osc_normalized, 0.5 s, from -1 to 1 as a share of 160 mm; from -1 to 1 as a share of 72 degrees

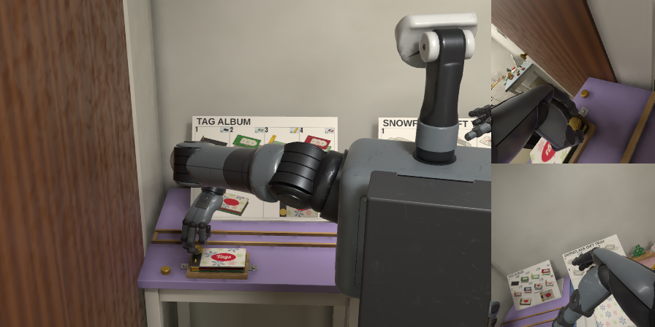R 490 -92 1213, 12 85 -50, 99 -15 -1, 96, tips 17 -13 122, 29 106 123, 6 107 125, -18 107 121. L 441 547 852, 0 1 -100, 97 -23 0, 30, tips 17 -23 123, 26 -70 125, 6 -70 125, -13 -40 66. Base. Camera -1015 39 1787, 88 23 -42, 25 -97 -1

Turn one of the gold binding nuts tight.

[0.000, 0.000, 0.000, 0.000, 0.000, 0.000, -1.00, 0.000, 0.000, 0.000, 0.000, 0.000, 0.000, 0.000, 0.000, 0.000, 0.000, 0.000, 0.000, -0.005, 0.000, -0.005, 0.004, -0.003, 0.052, 0.36, 0.000, 0.000, 0.000, 0.000, 0.000, 0.000, 0.000, 0.000, 0.000, 0.000, 0.000, 0.000, 0.000, 0.000, 0.000]
